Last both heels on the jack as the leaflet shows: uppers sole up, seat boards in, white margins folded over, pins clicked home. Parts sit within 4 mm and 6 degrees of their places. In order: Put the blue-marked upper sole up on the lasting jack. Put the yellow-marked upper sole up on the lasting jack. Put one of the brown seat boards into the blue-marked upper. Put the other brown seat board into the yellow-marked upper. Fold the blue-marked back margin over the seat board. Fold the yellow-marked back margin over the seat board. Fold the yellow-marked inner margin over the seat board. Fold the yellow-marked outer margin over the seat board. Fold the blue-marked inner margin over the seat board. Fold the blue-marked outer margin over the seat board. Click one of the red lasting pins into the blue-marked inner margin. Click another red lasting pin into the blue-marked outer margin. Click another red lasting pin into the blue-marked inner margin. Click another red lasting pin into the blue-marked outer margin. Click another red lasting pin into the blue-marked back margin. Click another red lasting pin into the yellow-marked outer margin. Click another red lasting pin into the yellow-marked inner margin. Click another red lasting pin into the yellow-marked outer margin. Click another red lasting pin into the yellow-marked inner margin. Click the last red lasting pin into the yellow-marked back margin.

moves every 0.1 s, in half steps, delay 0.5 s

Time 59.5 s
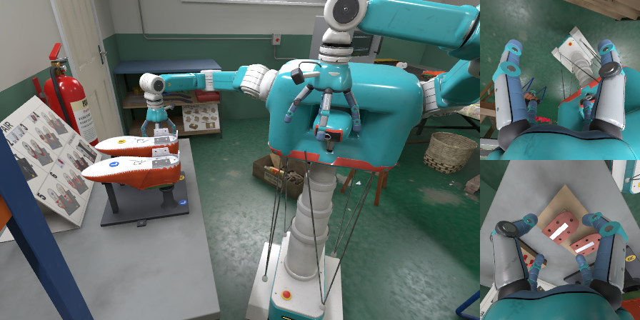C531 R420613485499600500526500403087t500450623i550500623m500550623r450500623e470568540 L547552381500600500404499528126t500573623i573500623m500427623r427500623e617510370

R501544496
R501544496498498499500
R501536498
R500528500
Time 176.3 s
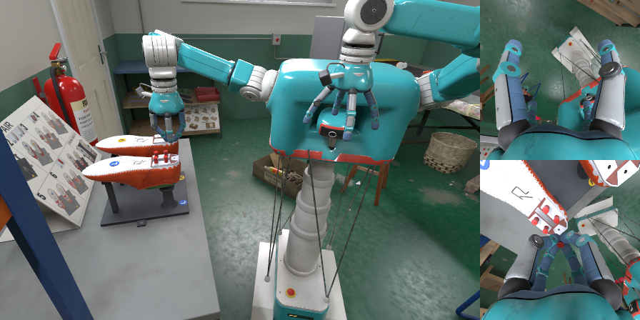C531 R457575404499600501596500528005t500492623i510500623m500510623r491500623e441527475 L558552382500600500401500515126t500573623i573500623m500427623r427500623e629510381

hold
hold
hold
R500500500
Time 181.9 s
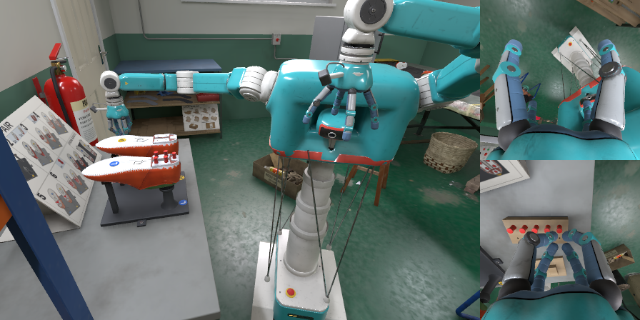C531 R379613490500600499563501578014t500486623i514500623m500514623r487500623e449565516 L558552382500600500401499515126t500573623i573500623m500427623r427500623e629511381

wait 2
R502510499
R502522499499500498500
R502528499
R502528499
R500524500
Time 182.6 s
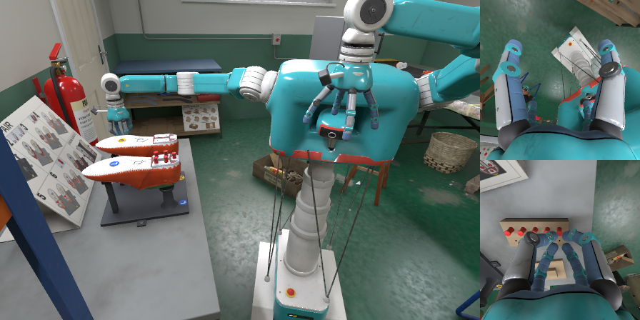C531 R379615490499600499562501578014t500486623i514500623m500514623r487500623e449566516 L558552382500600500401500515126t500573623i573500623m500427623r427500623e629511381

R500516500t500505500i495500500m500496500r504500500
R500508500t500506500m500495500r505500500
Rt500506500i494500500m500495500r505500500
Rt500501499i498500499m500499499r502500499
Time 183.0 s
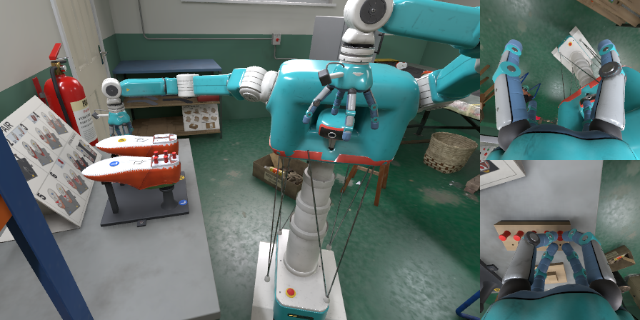C531 R380620490500600499562501578014t500486623i514500623m500514623r487500623e449568515 L558552382500600500401500515126t500573623i573500623m500427623r427500623e629511381

Rt500507495i490500494m500490494r510500494
Rt500513492i482500488m500482489r518500489
R501496502t500516490i477500484m500478485r522500485
R501476502
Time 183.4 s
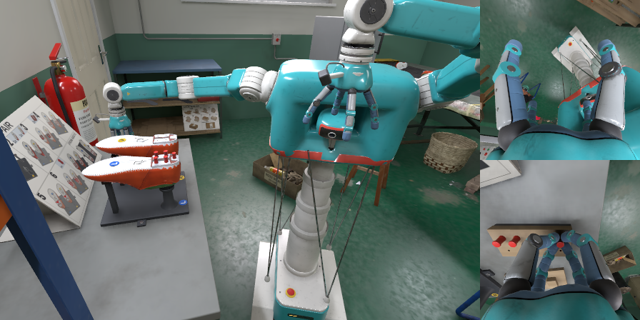C531 R380623489500600499562501578008t500490624i511500624m500511624r489500624e449570515 L558552382500600500401500515126t500573623i573500623m500427623r427500623e629511381

R500456500i479500486m500479486
R503450497
R509452494
R522450482500498500500
R538446465e511490518
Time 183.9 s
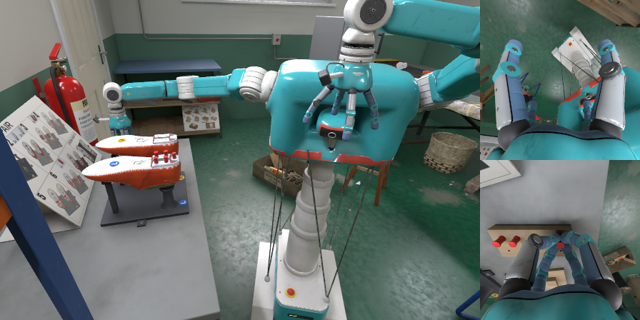C531 R380623489500600499562501578005t500491623i509500623m500510622r491500623e449569515 L558552382500600500401500515126t500573623i573500623m500427623r427500623e629511381

R557440449500496500500e514492521
R568434438500496500500e511490518
R577434431500496500500e508490512
R580434427500494500500e501492502
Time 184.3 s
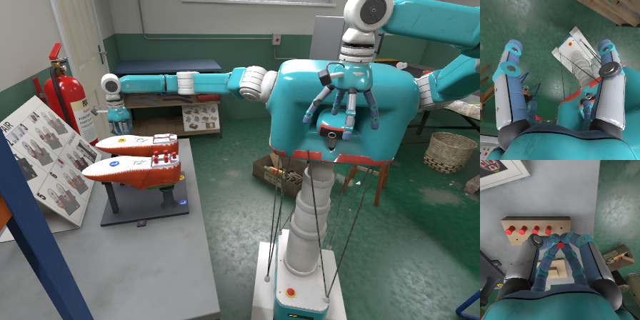C531 R381614489500600499562501578005t500491623i509500623m500510622r491500623e449565516 L558552382500600500401500515126t500573623i573500623m500427623r427500623e629511381

R580438427500494500500e494492493
R580440427500494500500e488486485
R581442424499494498500
R582444422499494498500
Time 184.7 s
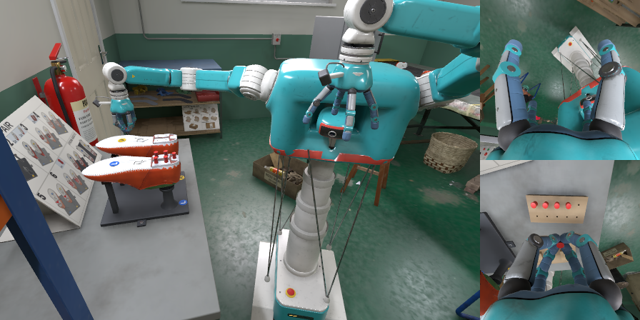C531 R392602478500600499560501580005t500491623i509500623m500510622r491500623e452562521 L558552382500600500401500515126t500573623i573500623m500427623r427500623e629510381

R583448424499494498500
R583452424500494500500
R583458424500494500500
R580468427499494498500
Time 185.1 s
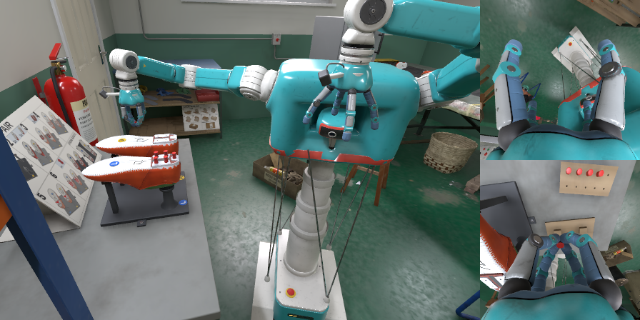C531 R410589463499600499556501583005t500491623i509500623m500510622r491500623e451560520 L558552382500600500401500515126t500573623i573500623m500427623r427500623e629510381

R566484438
R549502453498498499500e490474472
R530516473e497484488
R512522491
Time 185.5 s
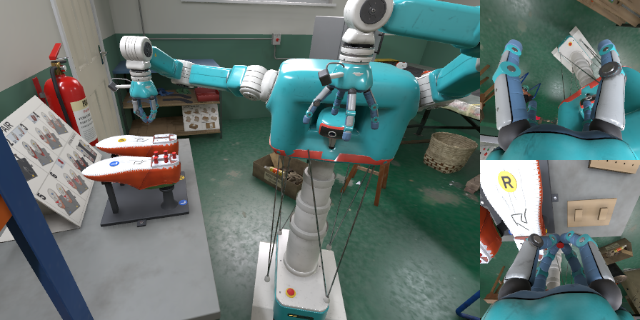C531 R428577446500600500553500585005t500491623i509500623m500510622r491500622e445555511 L558552382500600500401500515126t500573623i573500623m500427623r427500623e629510381

R502516499
hold
hold
hold
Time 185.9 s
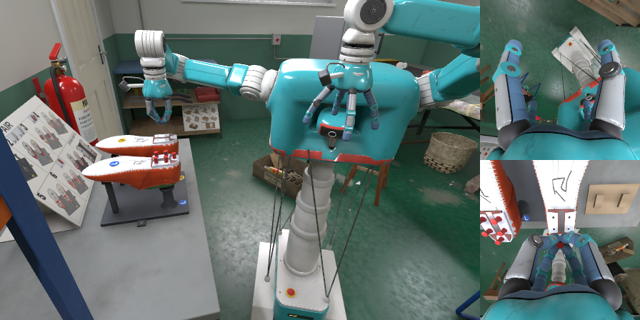C531 R443574433500600500550500587005t500491623i509500623m500510622r491500622e441548502 L558552382500600500401500515126t500573623i573500623m500427623r427500623e629510381

hold
hold
hold
R501500502
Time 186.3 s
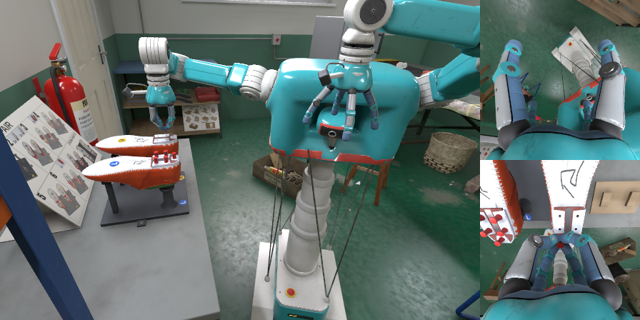C531 R445578431500600500550500587005t500491623i509500623m500510622r491500622e441547502 L558552382500600500401500515126t500573623i573500623m500427623r427500623e629510381

R500504500
R500508500
R500510500501498502500
R500510500
R500508500
R501508502
R501508502
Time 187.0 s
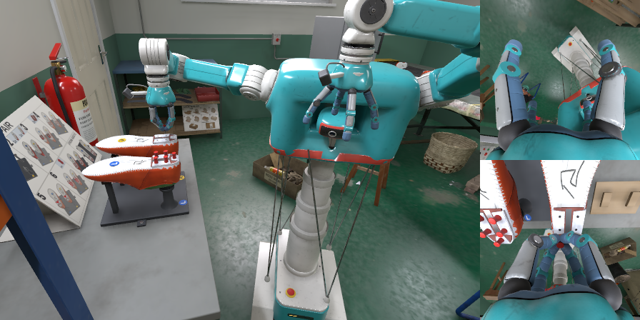C531 R445579431500600500550500587005t500491623i509500623m500510622r491500622e442548502 L558552382500600500401500515126t500573623i573500623m500427623r427500623e629510381

R500508500
R500510500
R502510501
R502508501
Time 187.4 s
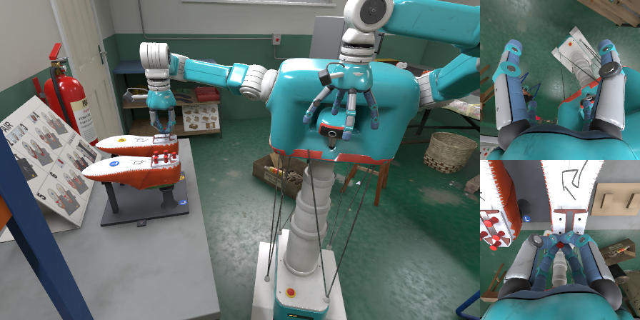C531 R445581431500600500549500587005t500491623i509500623m500510622r491500622e442548502 L558552382500600500401500515126t500573623i573500623m500427623r427500623e629510381

R501510502
R501512502
R501512502502500499500
R501514502
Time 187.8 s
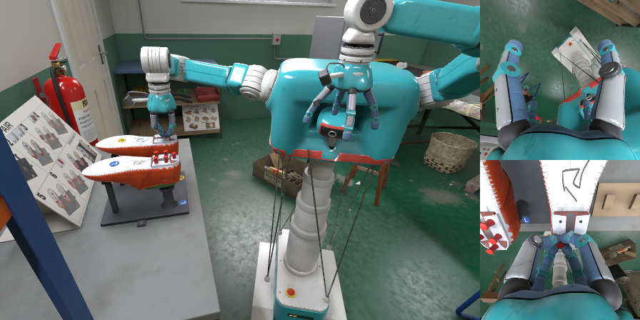C531 R445584431500600500549500587005t500491623i509500623m500510622r491500622e442548503 L558552382500600500401500515126t500573623i573500623m500427623r427500623e629510381

R501516502
hold
R499512504
hold
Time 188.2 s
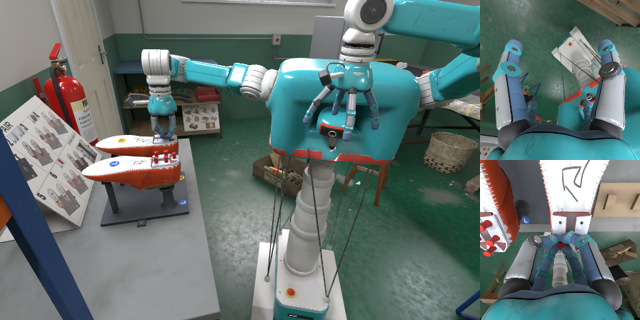C531 R445585431499600500549501587005t500492622i509500622m500510622r491500622e442549503 L558552382499600500401499515126t500573623i573500623m500427623r427500623e629510381

hold
R499502504t500510495i486500492m500486493r514500492
R499496504t500502499i496500499m500496499r504500499
R499496504t500499500i501500500m500501500r499500500
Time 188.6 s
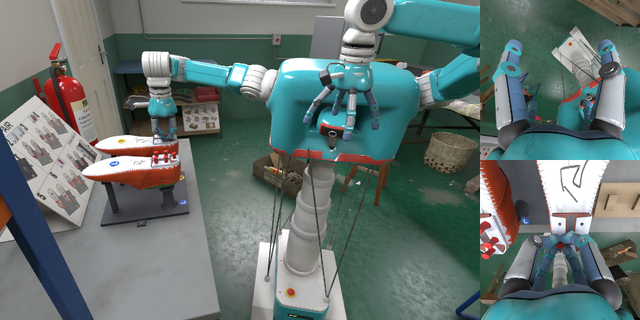C531 R445586431499600500549500587005t500492622i509500622m500510622r491500622e442549503 L558552382500600500401499515126t500573623i573500623m500427623r427500623e629510381

Rt500498499i502500499m500502499r498500499
R501498502t500498499i502500499r498500499
R501492502
R499470502
R493452506m500499500
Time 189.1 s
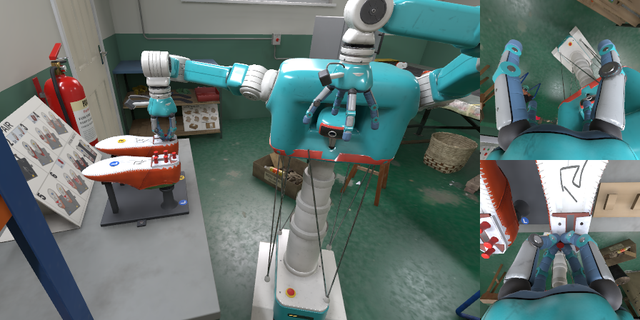C531 R445586431500600500549500587007t500490623i510500623m500511623r490500623e442549503 L558552382500600500401500515126t500573623i573500623m500427623r427500623e629510381

R473458524500502500500
R450474545500504500500t500499501m500501501e512512530
R425494566500506500500i501500501r499500501
R410510580500506500500t500499501
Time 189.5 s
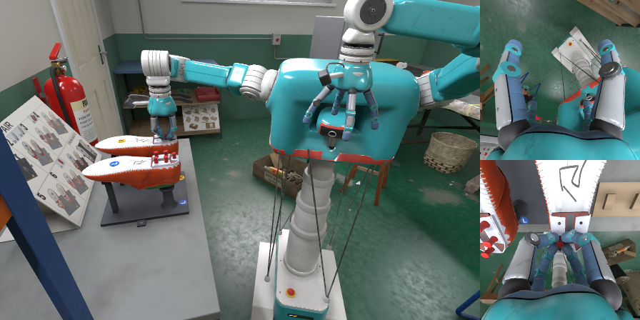C531 R445585431500600501549500587011t500488622i512500622m500512622r488500622e442549503 L558552382500600500401500515126t500573623i573500623m500427623r427500623e629510381

R403524584500506500500t500499500
R401534587502506499500
R403540586502508499500m500501500
R406544581500508500500
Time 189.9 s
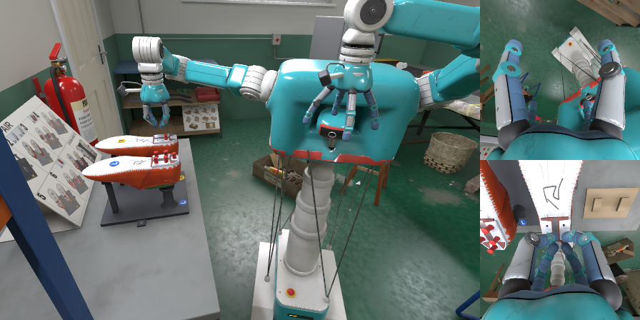C531 R437578438500600500551500586011t500488623i512500622m500512622r488500622e443550505 L558552382500600500401500515126t500573623i573500623m500427623r427500623e629510381

R408550579501506502500
R408554579501506502500
R409562579500506500500
R416568573500506500500
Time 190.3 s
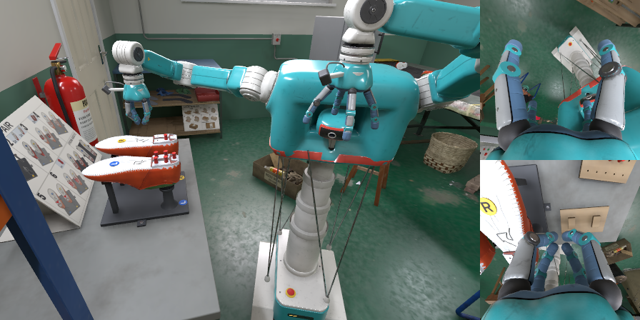C531 R415584455501600500555500584013t500486623i513500623m500513623r487500623e448557515 L558552382500600500401499515126t500573623i573500623m500427623r427500623e629511381

R431572558
R449568541501502502500
R470556521
R489542507
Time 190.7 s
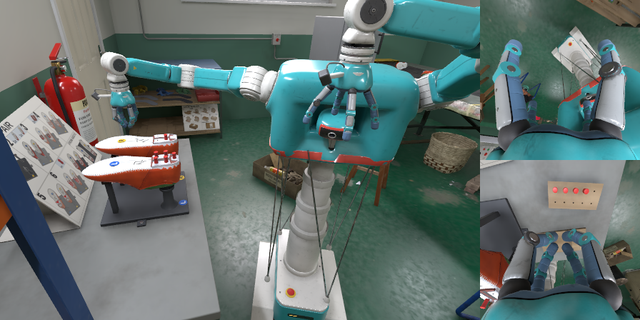C531 R395595472501600500560500580014t500486623i513500623m500514623r487500623e450560518 L558552382499600500401499515126t500573623i573500623m500427623r427500623e629511381

R500522500
R502504499498500501500
hold
hold
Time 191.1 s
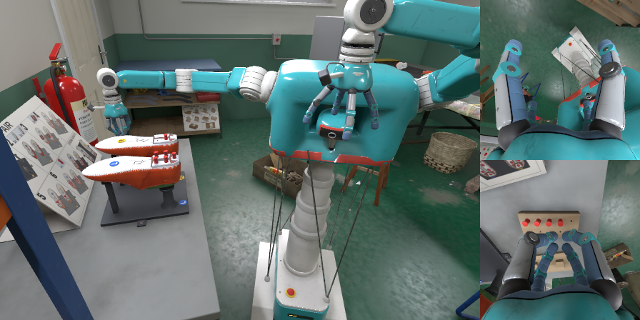C531 R381610484500600500562500578014t500486623i513500623m500514623r487500623e448563515 L558552382500600500401499515126t500573623i573500623m500427623r427500623e629511381

hold
R500498500
hold
hold
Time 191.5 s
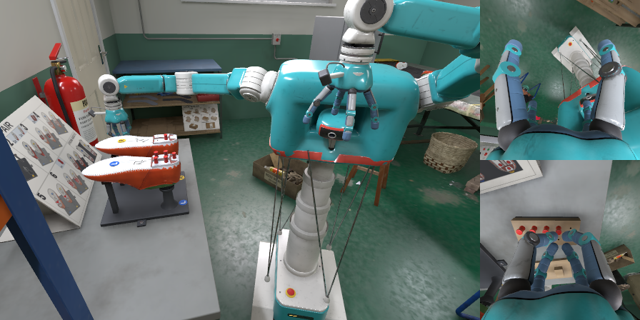C531 R380615484500600499562501578014t500486623i513500623m500514623r487500623e448565514 L558552382500600500401499515126t500573623i573500623m500427623r427500623e629511381

R499510496
R498524494
R499530498500502500500
R500530500
R500524500
R500518500t500504500i495500500m500497500r504500500
Rt500505500m500496500r505500500
Ri494500500m500496500r505500500
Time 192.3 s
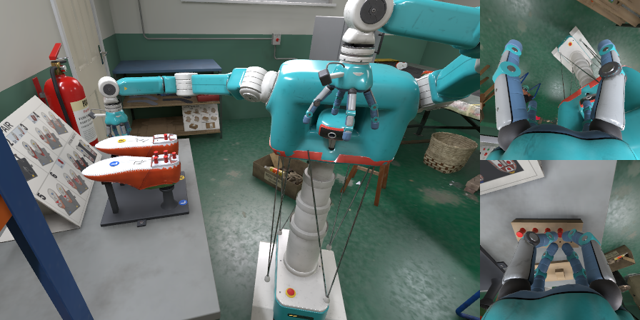C531 R380617483500600499562501578014t500486623i513500623m500514623r487500623e448566514 L558552382500600500401499515126t500573623i573500623m500427623r427500623e629511381

R501498502t500505500i499500499m500501500r502500499
Rt500505497i490500495m500492496r509500495
Rt500510493i482500488m500483490r517500489
R500494500t500514490i476500483m500477485r523500484
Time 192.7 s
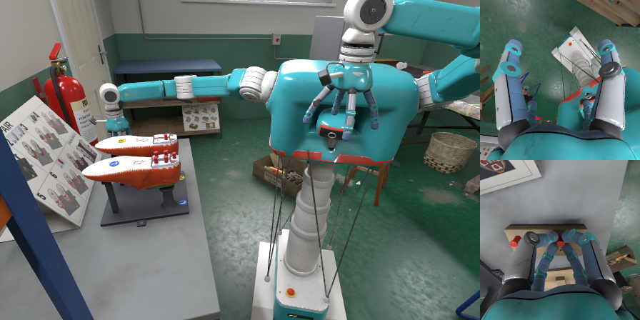C531 R380623483500600499563501578013t500487623i513500623m500513623r487500623e448569513 L558552382500600500401500515126t500573623i573500623m500427623r427500623e629511381

R500474500i477500484
R502454499i478500485m500479486
R506446498r522500486
R512446492501498502500
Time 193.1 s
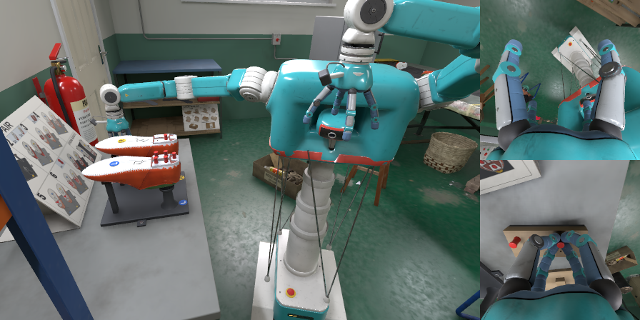C531 R380623483500600499563501578007t500491624i510500624m500512623r490500624e448569513 L558552382500600500401500515126t500573623i573500623m500427623r427500623e629511381

R533444477
R554440463500498500500
R573434449500496500500e515494523
R585428438500494500500
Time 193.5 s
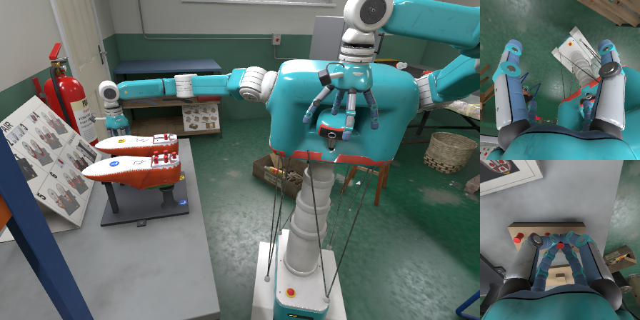C531 R380619483500600499563501578005t500492622i509500623m500510622r491500623e448567514 L558552382500600500401500515126t500573623i573500623m500427623r427500623e629511381

R589430432500492500500
R594434433500492500500
R593436431499492498500
R595438429499492498500
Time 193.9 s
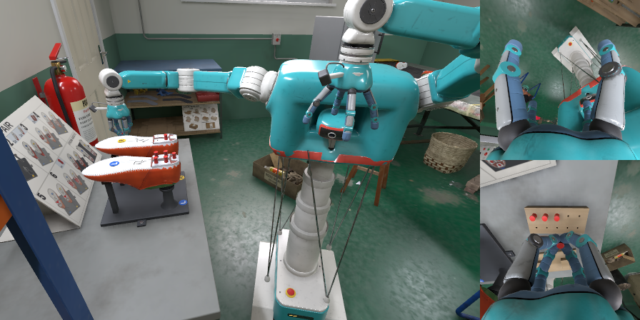C531 R387607478499600499561501579005t500492622i509500623m500510622r491500623e450562518 L558552382500600500401500515126t500573623i573500623m500427623r427500623e629511381

R596442426499494498500
R597444428499494498500
R590452434499494498500
R577464442500494500500
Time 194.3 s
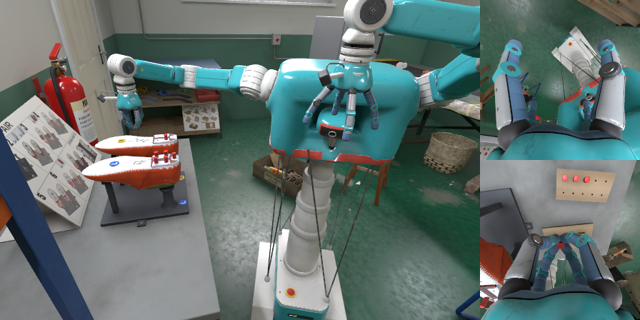C531 R404594466499600499557501582005t500492622i509500623m500510622r491500623e451560520 L558552382500600500401500515126t500573623i573500623m500427623r427500623e629510381

R558482455
R538498471499498498500
R519514487
R506524498
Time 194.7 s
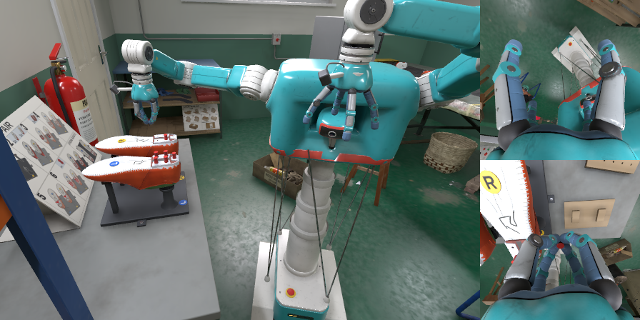C531 R428580449500600500552500585005t500492622i509500623m500510622r491500623e447556514 L558552382500600500401500515126t500573623i573500623m500427623r427500623e629510381

R501518502
Re503494503
hold
hold
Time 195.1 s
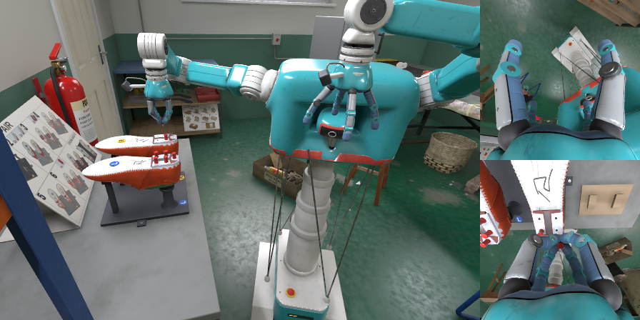C531 R441576440499600501550500587005t500492622i509500623m500510622r491500623e443551507 L558552382500600500401500515126t500573623i573500623m500427623r427500623e629510381

hold
hold
hold
R500500500
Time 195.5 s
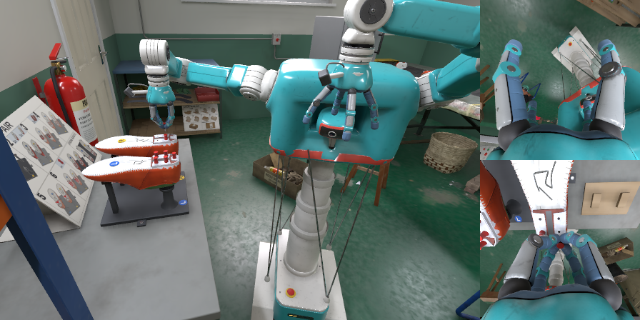C531 R442580439500600500550500587005t500492622i509500623m500510622r491500623e444552508 L558552382500600500401500515126t500573623i573500623m500427623r427500623e629510381

R502504499
R502508499
R500510500
R500510500
R501508502
R501508502
